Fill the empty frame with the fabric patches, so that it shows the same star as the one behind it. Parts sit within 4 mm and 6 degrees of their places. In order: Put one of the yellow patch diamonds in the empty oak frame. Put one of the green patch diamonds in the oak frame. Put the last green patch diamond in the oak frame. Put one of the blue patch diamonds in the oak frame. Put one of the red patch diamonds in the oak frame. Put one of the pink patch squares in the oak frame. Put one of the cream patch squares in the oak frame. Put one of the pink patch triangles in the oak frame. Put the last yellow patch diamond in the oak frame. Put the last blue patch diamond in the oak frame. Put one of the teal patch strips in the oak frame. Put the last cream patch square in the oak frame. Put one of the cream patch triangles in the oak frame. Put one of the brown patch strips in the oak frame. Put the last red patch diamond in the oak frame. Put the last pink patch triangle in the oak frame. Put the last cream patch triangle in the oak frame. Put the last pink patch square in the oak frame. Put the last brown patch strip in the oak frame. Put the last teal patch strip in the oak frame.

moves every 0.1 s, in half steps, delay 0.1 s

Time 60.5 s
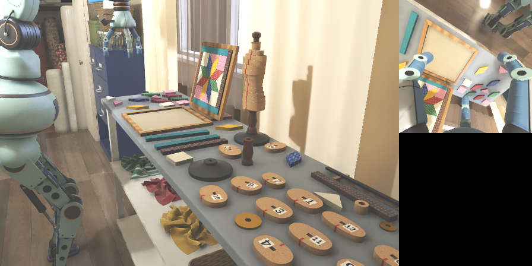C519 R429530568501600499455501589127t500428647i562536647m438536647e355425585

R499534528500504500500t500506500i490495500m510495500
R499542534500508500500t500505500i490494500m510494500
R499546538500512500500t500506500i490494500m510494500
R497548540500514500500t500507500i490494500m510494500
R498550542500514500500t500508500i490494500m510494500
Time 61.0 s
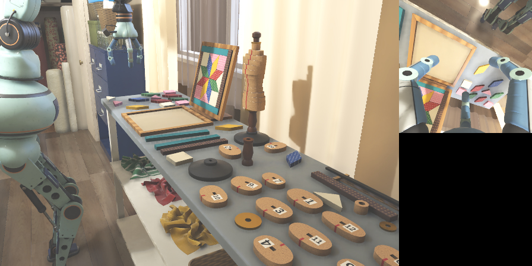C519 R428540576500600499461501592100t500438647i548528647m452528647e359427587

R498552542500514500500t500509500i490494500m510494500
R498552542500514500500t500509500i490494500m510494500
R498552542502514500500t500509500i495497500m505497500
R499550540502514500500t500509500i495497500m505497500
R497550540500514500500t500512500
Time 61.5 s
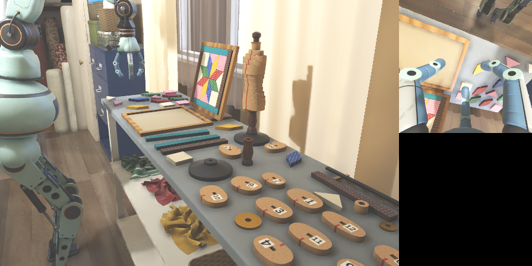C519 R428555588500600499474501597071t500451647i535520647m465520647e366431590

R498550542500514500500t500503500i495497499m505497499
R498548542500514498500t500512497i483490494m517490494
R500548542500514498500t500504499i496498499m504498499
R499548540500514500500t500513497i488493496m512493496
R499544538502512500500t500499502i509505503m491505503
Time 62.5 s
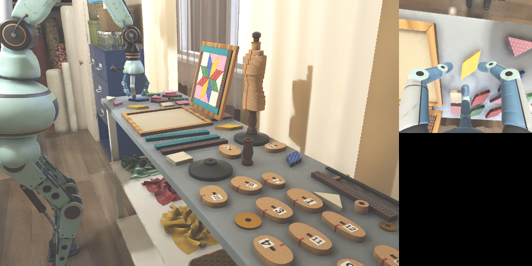C519 R427579608500600499496501600056t500464647i531518647m469518647e382443601

R498514512
R500510508
R500506506
hold
hold
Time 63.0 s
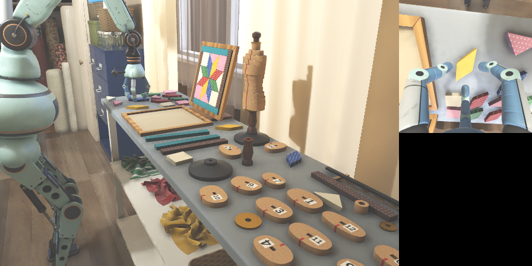C519 R427583612500600499496501600057t500464647i532518647m468518647e384445603

hold
R502510500
R504520502
R504532502
R502540502502498498500t500501500i499500500m501500500
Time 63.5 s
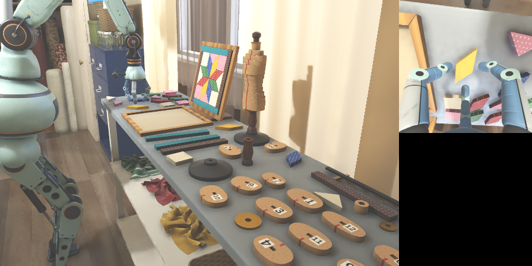C519 R428586612500600499496501600057t500464647i532518647m468518647e386447603

R500532502t500503499i497498499m503498499
R500518500500500500500t500503500i497498500m503498500
R500510500t500503499i497498499m503498499
Rt500499500i500501500m500501500
R500500500t500502500i497499500m503499500
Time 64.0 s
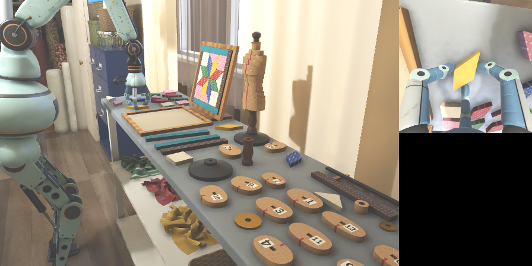C519 R428592612500600500496500600050t500467646i529516646m471516646e390451605

Rt500504501i497498501m503498501
Rt500502500i498498500m502498500
Rt500503500i498499500m502499500
Rt500502499i497499499m503499499
R500498500i498499499m502499499
R500484500t500502499i497498499m503498499
R500470500
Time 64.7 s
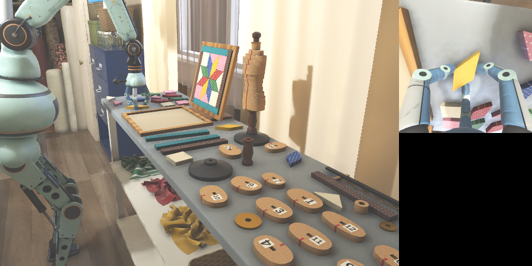C519 R428592612500600500496500600045t500469646i526516646m474516646e390451605

R500468500
R498474500
R500484500
hold
hold
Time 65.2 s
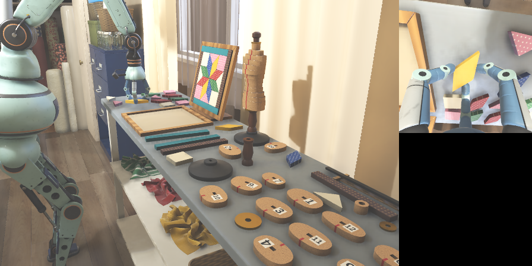C519 R428585612500600500496500600045t500469646i526515646m474515646e386447603

hold
R508498492
R519494483
R537488467
R554486452
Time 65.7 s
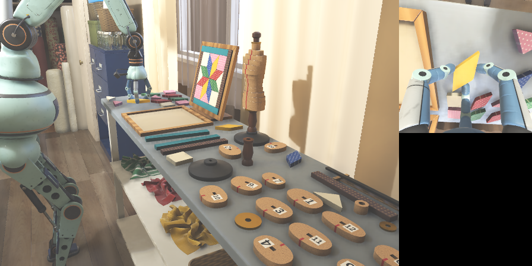C519 R431584610500600500496500600045t500469646i526515646m474515646e386447602

R570488439
R577490429500498500500
R583494425
R585498425500498498500
R585502425500498498500
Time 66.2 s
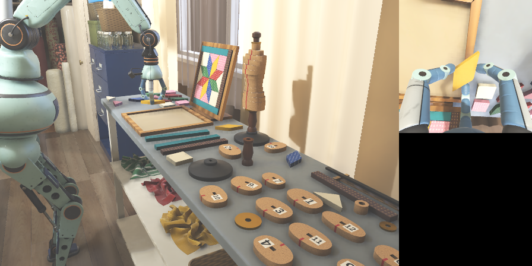C519 R451581591500600500495500600045t500469646i526515646m474515646e393452593

R583504425
R578508431500498500500
R570512437
R556512450
R545512460
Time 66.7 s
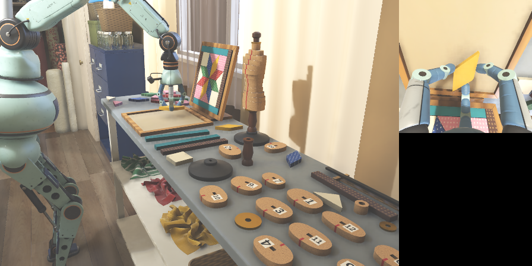C519 R472583572499600500493500600045t500469646i526515646m474515646e403466582

R529510475
R517506485500500498500
R508502494
hold
R500500500
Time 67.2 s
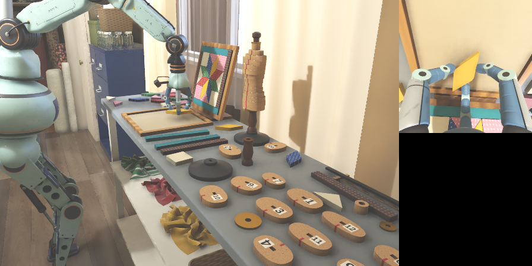C519 R478585567500600500493500600045t500469646i526515646m474515646e407473578

hold
R500504500t500503500i499498500m501498500
R498520500498498498500
R496534500
R498528500
R500512500t500501499
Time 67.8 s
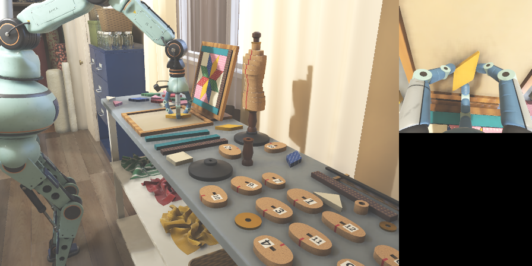C519 R477590567501600499492501600045t500470647i526515647m474515647e408475578

R500504500t500501500i499499500m501499500
Rt500499500i501501500m499501500
Rt500497500i503502500m497502500
Rt500495500i505503500m495503500
Rt500495500
hold
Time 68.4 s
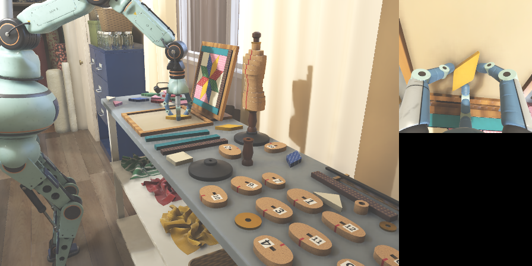C519 R477591567501600499492501600051t500466647i528517647m471517647e408476578

Rt500499500
hold
hold
R496488502
R488474510
R469464533500502500500
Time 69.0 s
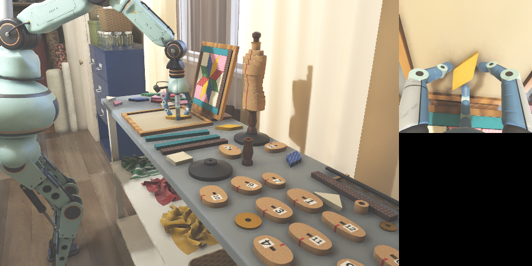C519 R477589567501600499492501600057t500463647i531518647m469518647e408475578

R454460558500504500500
R455468586500506500500
R466482609500508500500
R478492621500510502500
R486496621500510502500
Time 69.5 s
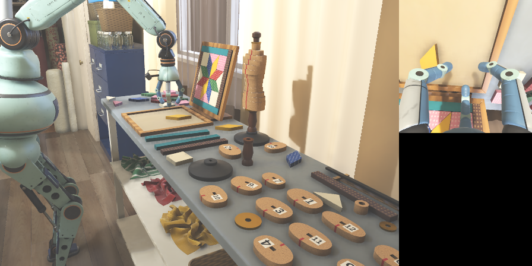C519 R467581589502600499498501600057t500463647i531518647m469518647e401462589

R488500623500510502500
R490500622500510500500
R496502622502510500500
R504506620502510500500
R514510616502510500500
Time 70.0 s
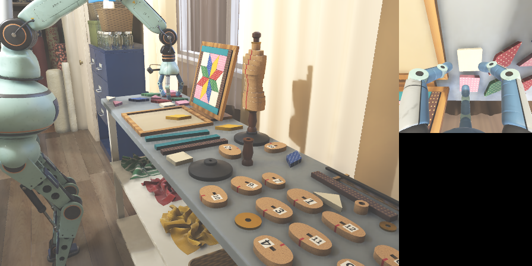C519 R465581623501600499508501600057t500463647i531518647m469518647e399463606

R520512607500508500500
R521512587500506500500
R521512569
R518510543
R511506526502500500500
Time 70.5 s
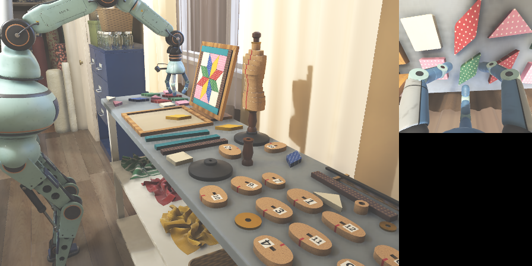C519 R470585648501600498513502599057t500463647i531518647m469518647e401476619

R504502512
hold
hold
hold
R502506498
R502516498
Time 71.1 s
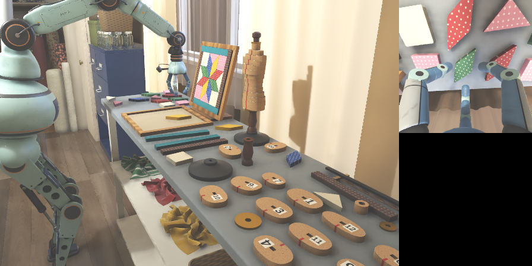C519 R471585650501600499513501599057t500463647i531518647m469518647e402479620

R502526500
R500530500t500501500i499499500m501499500
R500524498t500503499i497498499m504498499
R502514498t500503500i497498500m503498500
Rt500503499i497498499m503498499
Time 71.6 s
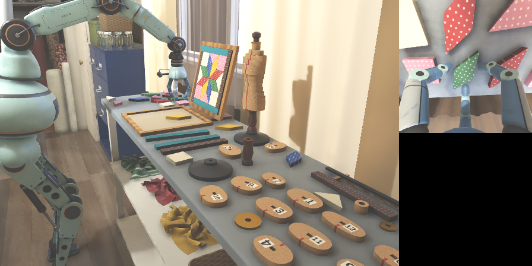C519 R472591650501600499513501599053t500465646i530517646m470517646e403483621

R500502500t500499500i500500501m500499500
Rt500502499i497498499m503498499
Rt500504500i497498500m503499500
Rt500504500
Rt500501501i500500501m499501501
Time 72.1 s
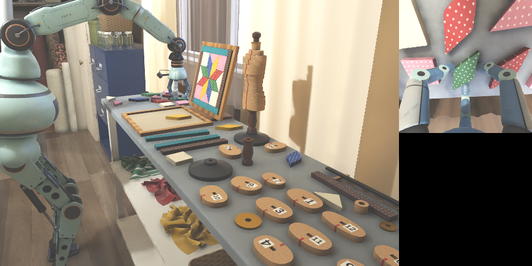C519 R472592650501600499513501599046t500468646i527515646m474515646e403483621

R500498500i498499500m501499500
R500486500t500500499i498499499
R500472500t500502499i496498499m504498499
R500468500
R500472500
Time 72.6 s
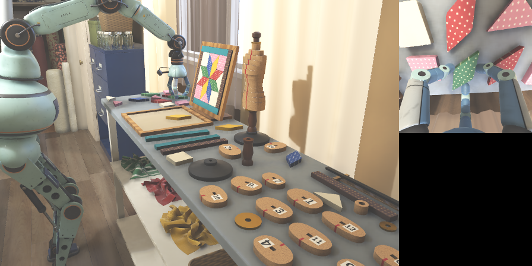C519 R472588650501600499513501599045t500468646i525515646m474515646e403481621

R500484500
Rm502498500
hold
hold
R492496492
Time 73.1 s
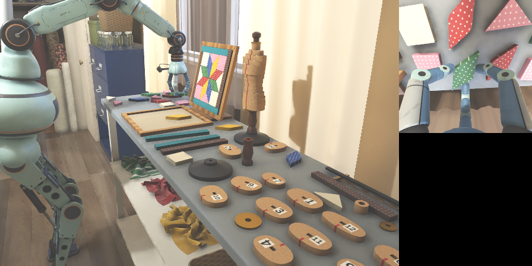C519 R472585650501600499513501599044t500468646i525515646m475515647e402479620

R483490481500504500500
R474484459500516500500i499498500m502498499
R472484435500528500500
R475488417500544500500
R481492409500558500500
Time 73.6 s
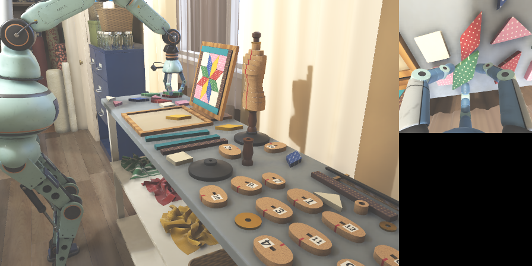C519 R466582638501600500529500596044t500468646i526515647m475514647e399470616

R485496405500564500500
R488498402500564500500
R493502404500562502500
R494504402500564502500
R497508404498562500500
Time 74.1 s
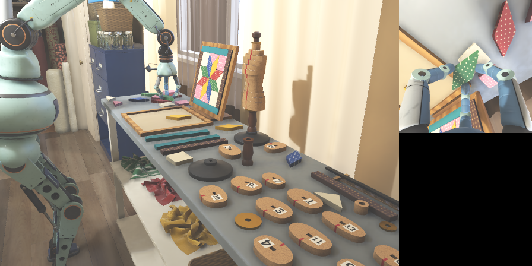C519 R462581612501600500579499562044t500468646i526514647m475514647e398461603

R501510404498562500500
R505512406500558500500
R505512414500550500500
R505512426498536500500
R506512442498518500500
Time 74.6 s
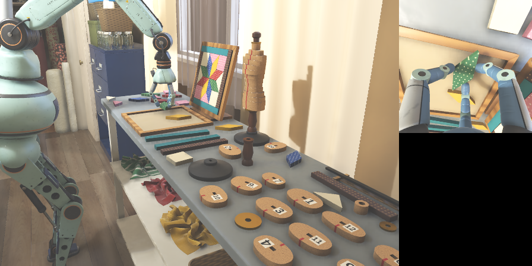C519 R463584586501600500599499513044t500468646i526514647m475514647e400461590

R507510460498508500500
R505506476
R502502488
hold
hold
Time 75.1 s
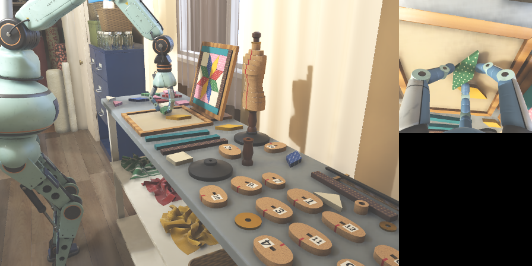C519 R464586578501600499600499508044t500468646i526514647m475514647e401463585

hold
R502502502
R504504504
R502514502
R500522500
R500518500
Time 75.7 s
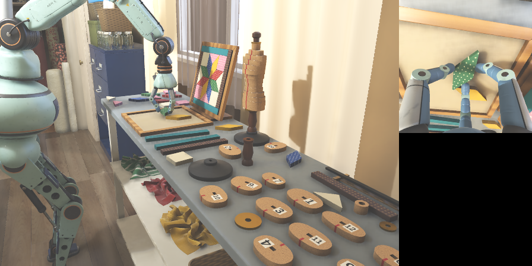C519 R464588579501600499600500508044t500468646i526514647m475514647e402464585

R502508500
hold
R500502500
hold
Rm501499499
Rt500501500i499499500m500499500
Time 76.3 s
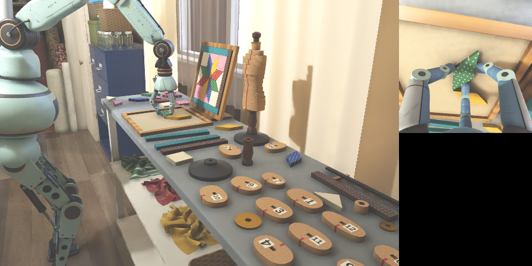C519 R464590579501600499600499508045t500468646i526515647m474515647e403466585

Rt500499500i501501500m499501500
Rt500497500i503502500m497502500
Rt500495500i505503500m496503500
Rm496502500
Rt500499500i504502500m496502500
hold
Rt500501500
Rt500499500
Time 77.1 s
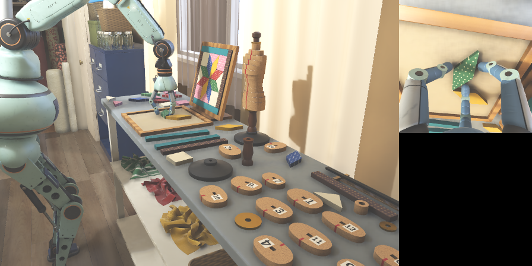C519 R464590579501600499600499508056t500464646i531518647m469518647e403466585

Rt500499500
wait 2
R498488504
R495474516502502500500
R486466545502504500500
R477464573500506500500
R470470599498514500500
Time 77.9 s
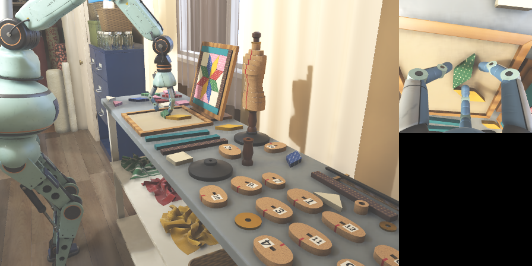C519 R463586583501600500600499506057t500463646i532518647m469518647e401462587

R464484611500522502500
R462492619500526502500
R462496619500528500500
R460500620502528500500
R460500618502528500500
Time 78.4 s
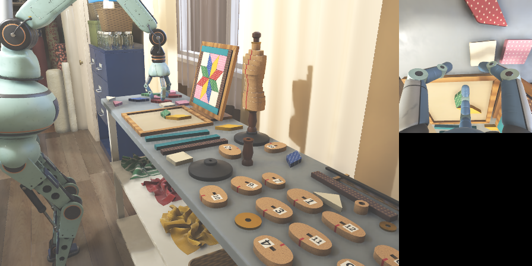C519 R453581614501600498599499486057t500463646i532518647m469518647e394456603

R462500619500528500500
R462500619500528500500
R462502619502528500500
R462502617502528500500
R464506611502526500500
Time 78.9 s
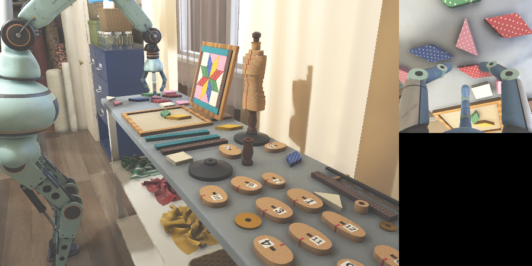C519 R443581647501600499592498461057t500463646i532518647m469518647e388456619

R466512605502522502500
R473514587500514502500
R478514567500508500500
R486510547
R491506526
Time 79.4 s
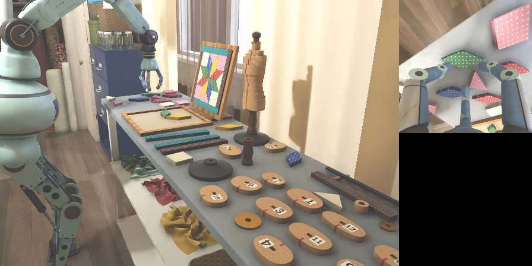C519 R435584673501600498584499445057t500463646i532518647m469518647e385463633

R496504510
hold
R500500500
hold
R500502500
R502508500
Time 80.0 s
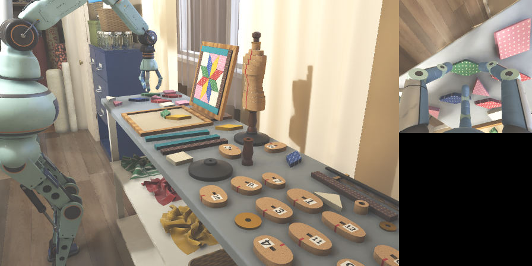C519 R433585677501600499584499445057t500463646i532518647m469518647e384464635

R502516500
R502524500
R502528500500498500500t500504500i497498500m503499500
R502524500t500502500i496498499
R502516500t500503500i497499500
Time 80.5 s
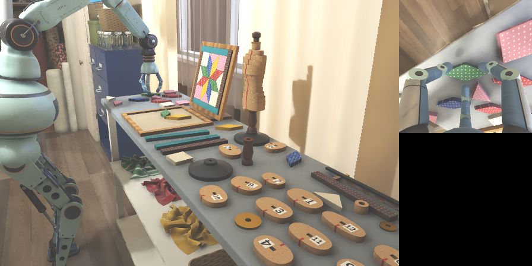C519 R434590677501600499584499446056t500464646i531518647m469518647e386468636

R500508500t500502500i496498499m503498499
R500502500t500500501i499500500m500499500
Rt500501500
Rt500504500i498499500m503498500
Rt500503499i497498499m503499499
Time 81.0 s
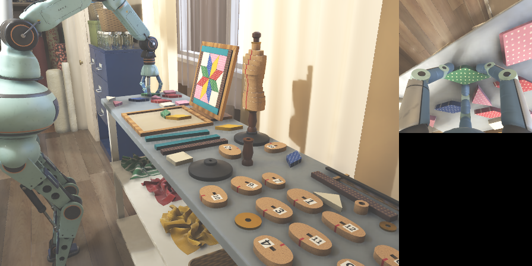C519 R434592677501600499584499446049t500467647i527516646m472516646e386469636

Rt500503500i498499500m503499500
Rt500502499i498499499
R500498500m502499500
R500484500m502498499
R500472500t500501500i498499500
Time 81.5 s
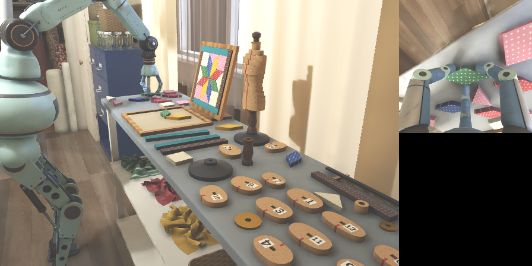C519 R434592677501600499584499446046t500470646i526515646m473516647e386469636

R500468500
R498474500
R498484500
R500494500
hold
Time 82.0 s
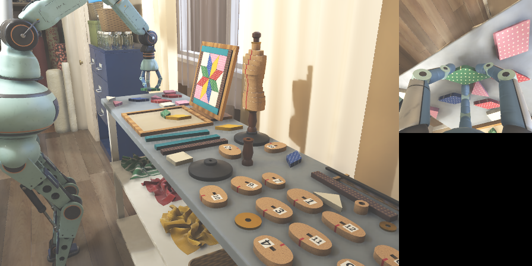C519 R434585677501600499584499446046t500469647i526515646m473515646e384465635

hold
R504498488
R507492472500502500500
R516486443500508500500
R521484421500514500500
R526486399500526500500
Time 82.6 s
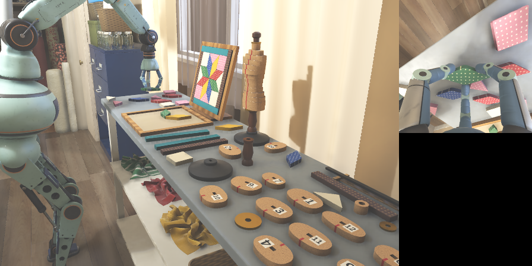C519 R436583670501600499583499444045t500469647i526515646m473515646e385462631

R530490387500538500500
R532494385500544500500
R532498383500546500500
R530500383500546500500
R530500385498546500500
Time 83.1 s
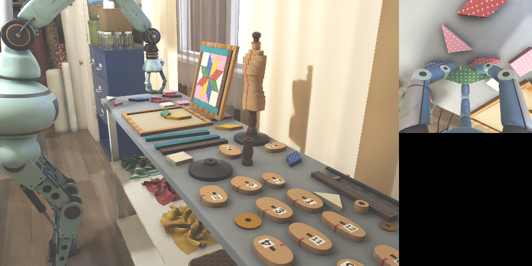C519 R444581640500600500558500419045t500469647i526515646m473515646e389455615

R530500383498546500500
R532500383498546500500
R532500385498546500500
R532500383500548498500
R530500385500546498500
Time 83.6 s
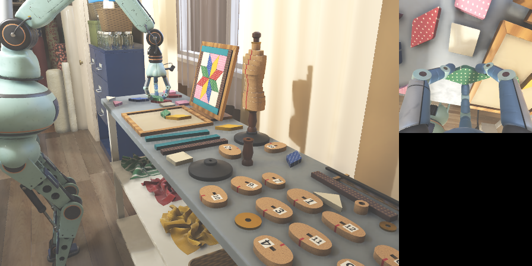C519 R452581607500600500517500401045t500469647i526515646m473515646e394454599

R530500385498546500500
R532502383498546500500
R532504383498546500500
R528510389498540500500
R526514397498532498500
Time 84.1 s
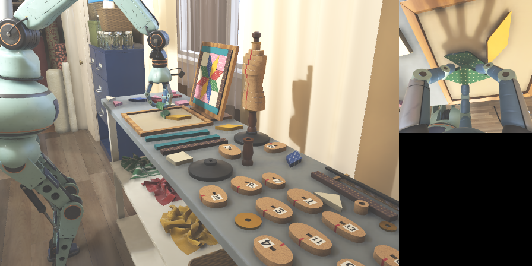C519 R460582575500600500473500404045t500469647i526515646m473515646e398458583

R523516413500520498500
R518516433500508500500
R512512456498502500500
R507508474
hold
